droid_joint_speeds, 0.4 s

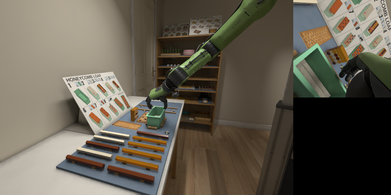R joints -24 50 94 -79 65, 253 -572 94, -42 -29 -86, 54 -84 2, 65, tips 15 7 124, 24 86 125, 6 87 126, -10 40 64. Torso joints 878. Base. Camera 772 -68 330, -64 -73 -25, -75 66 -1

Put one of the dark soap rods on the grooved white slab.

[-0.04, 0.08, 0.15, -0.16, 0.07, 0.55, 0.001, 0.033, 0.000, 0.000, -0.031, 0.000, 0.003, -0.031, -0.003, 0.000, 0.000, 0.000, 0.000, 0.000, 0.000, 0.000]
